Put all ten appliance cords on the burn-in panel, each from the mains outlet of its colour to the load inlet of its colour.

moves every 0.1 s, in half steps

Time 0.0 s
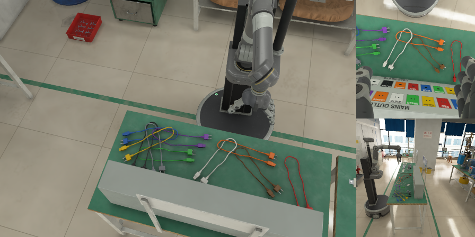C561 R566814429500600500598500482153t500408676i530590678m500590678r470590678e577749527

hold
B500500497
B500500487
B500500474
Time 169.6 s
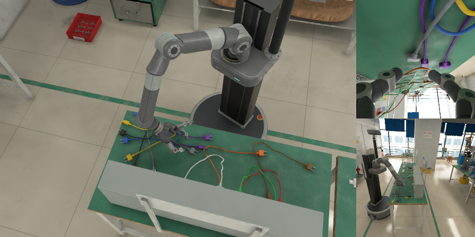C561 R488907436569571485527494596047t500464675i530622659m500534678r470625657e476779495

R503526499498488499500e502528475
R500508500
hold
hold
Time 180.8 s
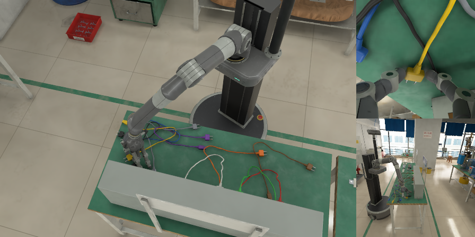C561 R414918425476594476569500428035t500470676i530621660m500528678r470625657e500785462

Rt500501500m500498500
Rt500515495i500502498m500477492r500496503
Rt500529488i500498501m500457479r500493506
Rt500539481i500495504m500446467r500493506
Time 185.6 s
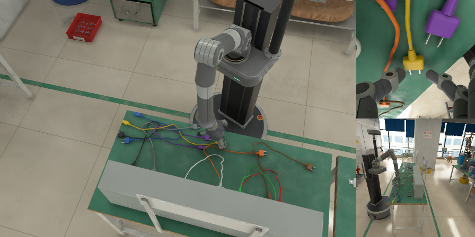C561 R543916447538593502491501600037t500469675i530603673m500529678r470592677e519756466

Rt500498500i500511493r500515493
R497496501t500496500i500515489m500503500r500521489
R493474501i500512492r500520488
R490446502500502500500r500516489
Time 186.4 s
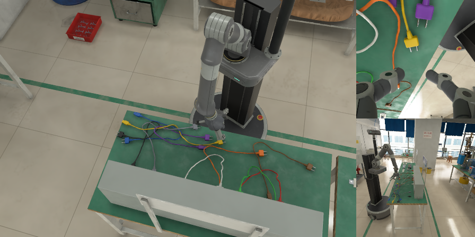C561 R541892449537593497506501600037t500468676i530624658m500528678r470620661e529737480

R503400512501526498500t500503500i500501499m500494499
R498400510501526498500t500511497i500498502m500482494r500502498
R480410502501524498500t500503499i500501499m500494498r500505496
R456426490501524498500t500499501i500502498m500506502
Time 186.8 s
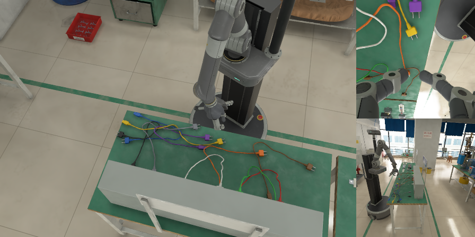C561 R538871450536593489525501597021t500474674i530623659m500518675r470620661e539723500

R430462475501524498500r500505496
R413496463503524499500i500503497r500504496
R407518458503526499500m500502500r500502498
R409524457500526500500
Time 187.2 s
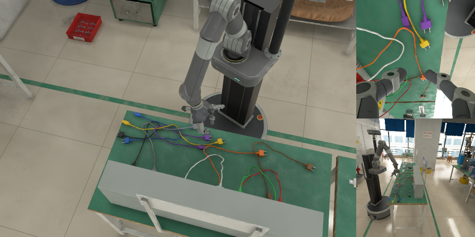C561 R520870442534593484543500590032t500471676i530622659m500527678r470624657e535725498

R411524460500524500500
R410524462500524500500
R409524459499526502500
R411522460499526502500
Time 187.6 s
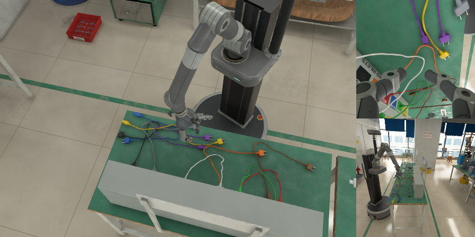C561 R500876432531593479559499580032t500471676i530622659m500527678r470624657e525733490

R412522461499526502500
R411524460499526502500
R411524458497526501500
R411524460497524501500
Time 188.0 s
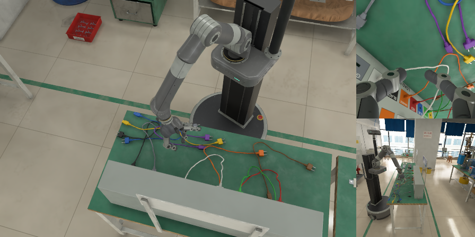C561 R480881423526593473574499567032t500471676i530622659m500527678r470624657e516742483

R412524461499524502500
R412524461499526502500
R413524459499526502500e458550480
R412528461500526500500
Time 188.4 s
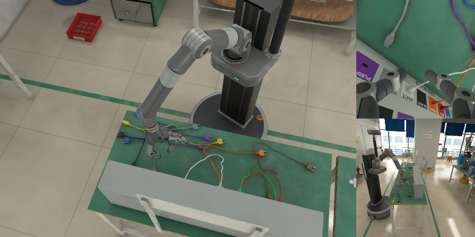C561 R460886414521593469585498552033t500471676i530622659m500527678r470624657e507753477

R422544465499526502500
R434562470499526502500
R457574479499524502500
R477580488497522501500
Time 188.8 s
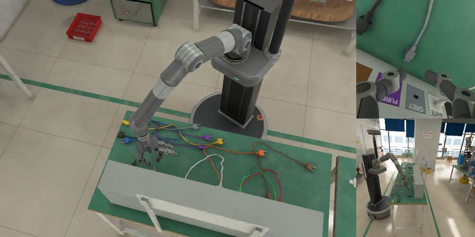C561 R448901408515593466593498536033t500471676i530622659m500527678r470624657e499768471

R493570495497516501500
R500552500499510502500
R502526501
R502508501
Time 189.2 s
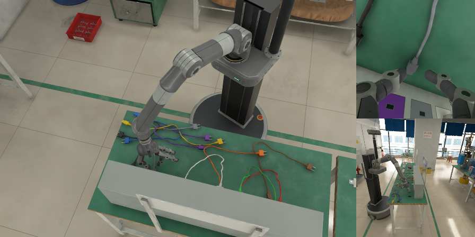C561 R447910408512593465595498530033t500471676i530622659m500527678r470624657e497775469

hold
hold
R500510494502500501500
R501520487504498502500
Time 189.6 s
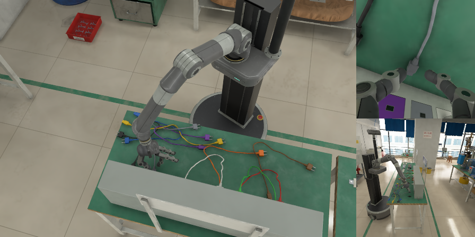C561 R447912407512593466595499530033t500471676i530622659m500527678r470624657e497776469

R501528487503496503500
R499528491503498503500
R500524496
R502518496
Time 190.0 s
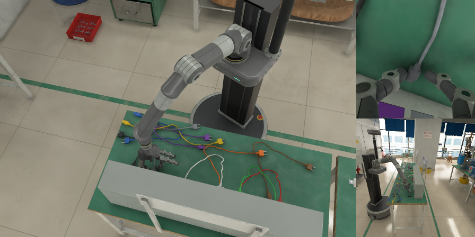C561 R447917405511594468595500531033t500471676i530622659m500527678r470624657e498781466

R501510498
hold
hold
Rt500505500i500502498m500495500
hold
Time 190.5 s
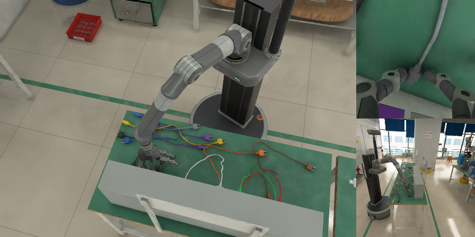C561 R447918405511594467595500531028t500473676i530622660m500525678r470624657e497782465

Rt500505500
Rt500505500m500495500
Rt500505500m500495500
Rt500501500m500499500
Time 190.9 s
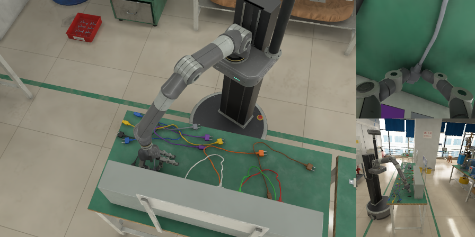C561 R447918405511594467595500531021t500477676i530621660m500521679r470624657e497782465

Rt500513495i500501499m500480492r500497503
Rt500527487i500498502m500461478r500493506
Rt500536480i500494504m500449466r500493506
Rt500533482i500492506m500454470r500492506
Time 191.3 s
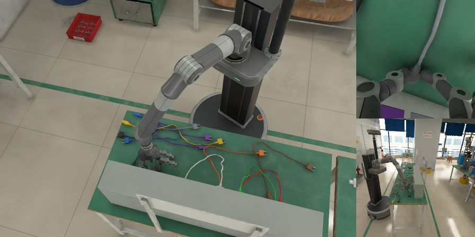C561 R447918405511594467595500531016t500479675i530616664m500518677r470618663e497782465

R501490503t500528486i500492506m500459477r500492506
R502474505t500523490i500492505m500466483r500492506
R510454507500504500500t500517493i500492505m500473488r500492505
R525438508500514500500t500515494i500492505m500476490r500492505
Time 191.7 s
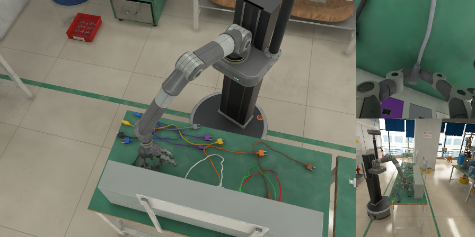C561 R449911406510594467596500528016t500479674i530606671m500518677r470608670e499777466

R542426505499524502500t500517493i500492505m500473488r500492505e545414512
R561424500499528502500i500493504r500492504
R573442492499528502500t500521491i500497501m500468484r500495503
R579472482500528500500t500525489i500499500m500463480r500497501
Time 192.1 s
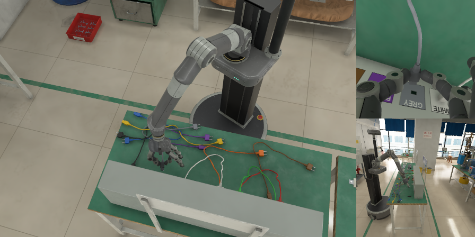C561 R463897405501593464600502507016t500479675i530599675m500518677r470600674e511758469

R566504478500524500500t500528487i500498500m500458476r500497501
R536528481500516500500t500531484i500497501m500454472r500498501
R515530489500508500500t500534482i500496502m500450467r500497501
R504516495t500529485i500495502m500456473r500496502
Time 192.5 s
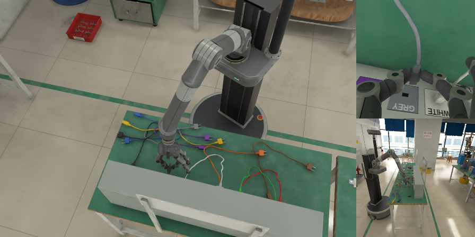C561 R470902402497593464600502496015t500480674i530596676m500518677r470596676e517758465

R503502499500500500500t500524489i500492503m500462480r500494503
Rt500519492i500492503m500469485r500493503
Rt500515495i500496502m500476490r500496501
Ri500501500r500500499
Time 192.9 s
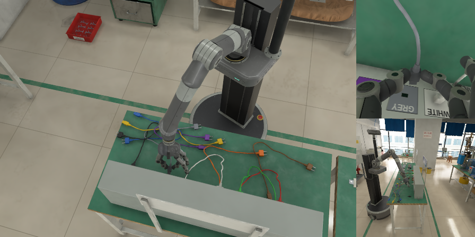C561 R470902402497593464600502497016t500479675i530588679m500518677r470590678e518758465

Ri500504498
Rt500516494i500504498r500503499
R496500490501502498500
R489498474500506496500i500502499r500502499
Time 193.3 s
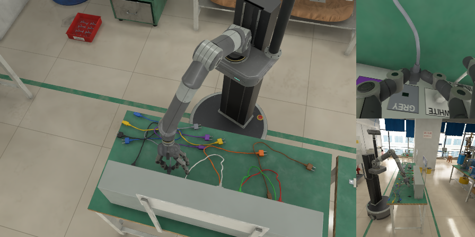C561 R470901400498593464600501495016t500479675i530592677m500518677r470593677e518758464

R484500461501506492500
R482500455502508490500
R484500456500506494500
R488498462499504497500
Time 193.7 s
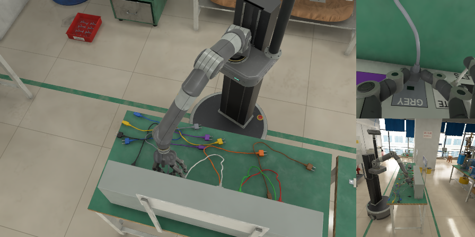C561 R466901391501594465599495491016t500479675i530593676m500518677r470594676e519765459

R490498472
R492498477
R495500481
R494500482t500520491i500501500m500470485r500501500
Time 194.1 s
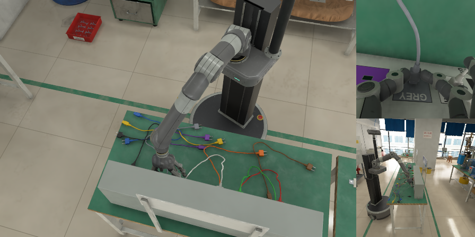C561 R465901386501594465599495490016t500479675i530594676m500518677r470594676e519769457

R494500482t500524489m500465482
R494498478t500527487m500460478
R494498478t500530485m500456474
Rt500533482m500452469
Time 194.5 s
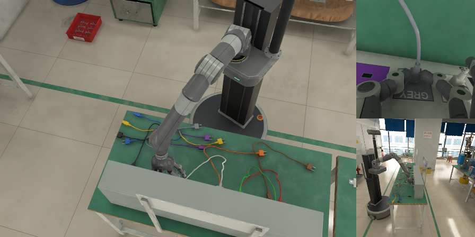C561 R464901385502594466599495491015t500480675i530596676m500518677r470595676e519771456

Rt500534482m500449467
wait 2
R498500490
R500500496
R501500498t500530485i500502499m500454473r500504498
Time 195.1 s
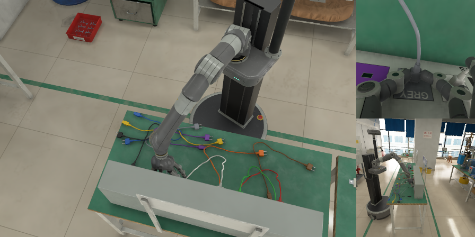C561 R464901385502594466600495491015t500480674i530596676m500518677r470595676e519770456

R501500498t500516494i500514492m500473488r500515492
Rt500499500i500523485m500497499r500517491
Rt500495501m500504501r500521487
Rt500495501i500520486m500504501r500516489
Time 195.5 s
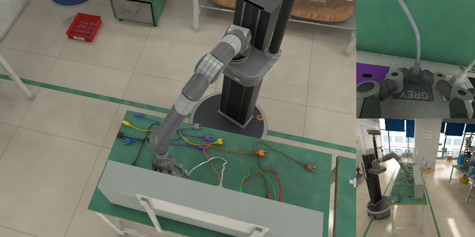C561 R464901385501594465599495490019t500478675i530614664m500520677r470613666e519770456

Rt500496501i500509493m500504501r500512490
R501502507498500495500i500505496m500502501
R504504517497502488500t500499500m500501500
R503506523495502485500t500501500m500499500r500504496
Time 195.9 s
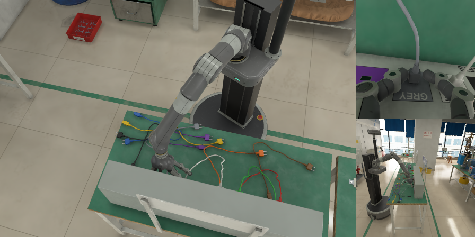C561 R465902386505593464599491490026t500474676i530624657m500523678r470622660e517770458

R508506523494502484500t500501500
R506504516494502489500
R503502508
hold
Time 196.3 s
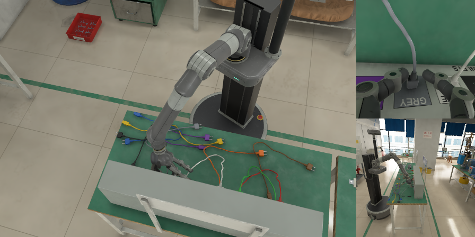C561 R466903389511591461598483489024t500475676i530624657m500523678r470622659e512769461

Rt500501500m500499500r500503497
Rt500505500m500494500
hold
Rt500505500m500494500
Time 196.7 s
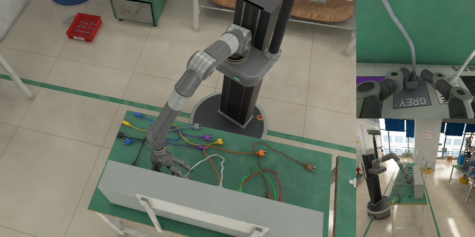C561 R466903389512591461598483489017t500478676i530624657m500518678r470621660e512769461

Rt500505500m500494500
Rt500499500m500494500
R501500498t500499500m500494500
Rm500494500
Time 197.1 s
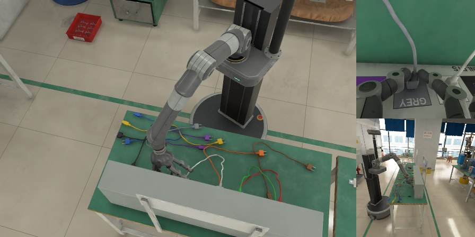C561 R466903389512591461598483489010t500479676i530624657m500512679r470621660e511770461

Rt500508498i500499501m500490496r500503497
Rt500517493i500495505m500478488r500499501
Rt500520492i500493506m500475486r500495504
Ri500492506m500474486r500492506
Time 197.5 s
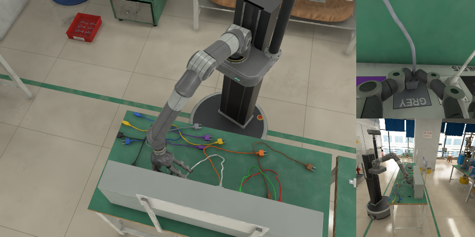C561 R466903389512591461598483489005t500481676i530621661m500509678r470619662e512770461

R499500497i500492506r500492506
R499500493i500492506r500492506
R497498486t500520491i500492505m500472484r500492505
R495498481t500524489i500492505m500467480r500496503
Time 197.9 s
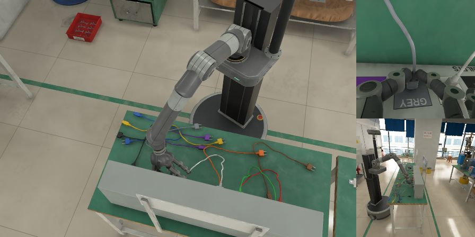C561 R466903389512591461598483489004t500482675i530610668m500509678r470609670e512770461

R496498474t500527487i500492505m500462476r500498501
R494498469t500530485i500492505m500458471r500498501
R491496464t500533482i500492504m500453466r500499500
R493496460497500501500t500535480m500449461r500497501
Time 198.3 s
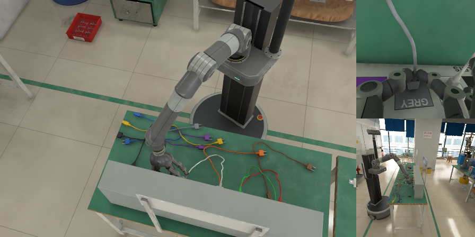C561 R465903389512592462598482489004t500483675i530600674m500510678r470605672e512772460

R495496461i500496502r500496502
Ri500496501r500494503
Ri500497501r500494503
hold
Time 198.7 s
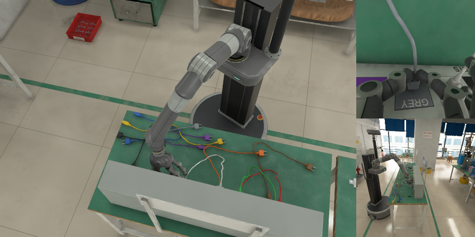C561 R465903389512592463598482489003t500484675i530595676m500510678r470599674e512773459

R494494458r500496502
R494494454
R492494453
hold
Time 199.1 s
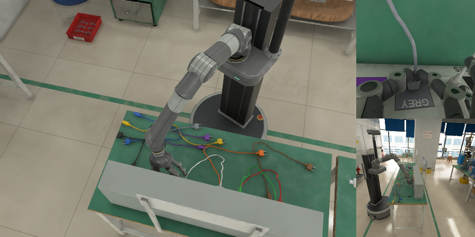C561 R465904388513592463598482489004t500484674i530595676m500511678r470596676e512773459

hold
R491494449
R491494444
hold
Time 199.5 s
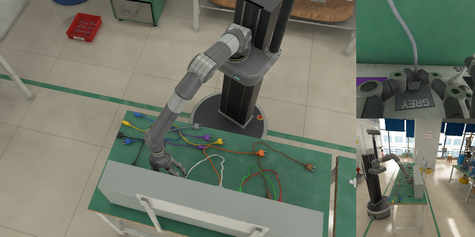C561 R465904388513592464598482489004t500485674i530595676m500511678r470596676e512774459

hold
R494494448
R495496450
R498496449e496508498
hold
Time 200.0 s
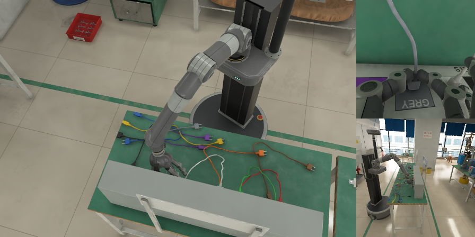C561 R465904388512592463598482488004t500485674i530595676m500511678r470596676e511773459

R500498448
hold
hold
R503498467495502502500
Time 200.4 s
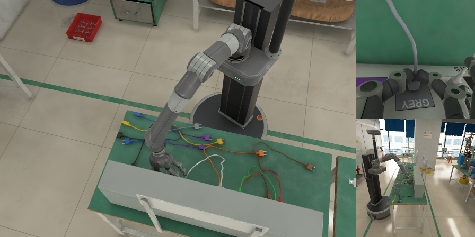C561 R465904388512592463598482488003t500485674i530595676m500511678r470596676e511773459

R506496481495504502500
R508498486495506502500
R508498486496508500500
R508500486
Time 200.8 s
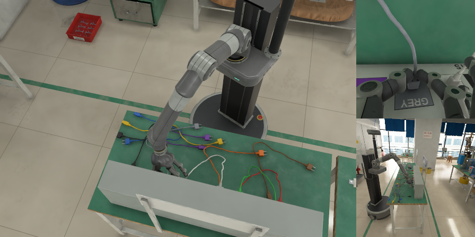C561 R466903388510591461597482483003t500484674i530594676m500511678r470596676e512770460

hold
hold
hold
R501502481
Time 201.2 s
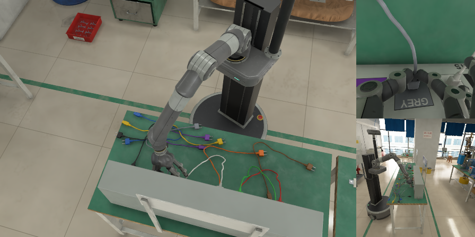C561 R466903388510591461597482483003t500484674i530594676m500511678r470596676e512770461

R501502477
R499502471
R500502465
R501502461
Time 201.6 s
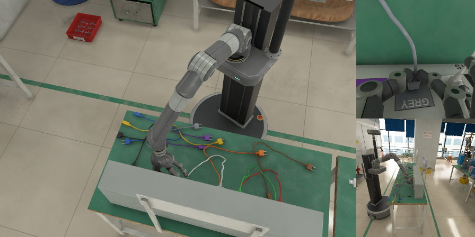C561 R466904388510592461597482483004t500484674i530594676m500511678r470596676e512771460

R501502457
R499502456
R501502452
hold
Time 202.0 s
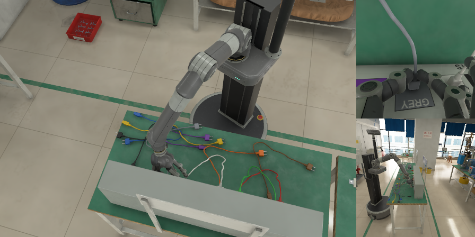C561 R466904388510592462597482483004t500484674i530594676m500511678r470596676e512772459

hold
R501500452
R501498451
R501496451
R500494448
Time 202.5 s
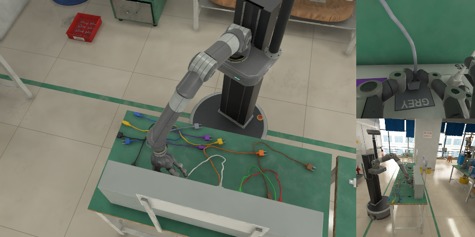C561 R466904388510592462597482482004t500484674i530594676m500511678r470596676e513772459

R500492450
hold
hold
R506496476
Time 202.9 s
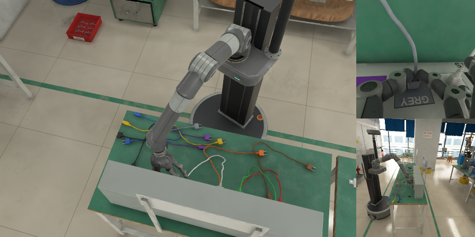C561 R466903387510592462597482482004t500484674i530594676m500511678r470596676e513772459

R511496494m500449462r500499500
R512498498t500526487i500508496m500460474r500507496
Rt500510497i500517491m500486492r500517491
Rt500498501i500526484m500505500r500521487
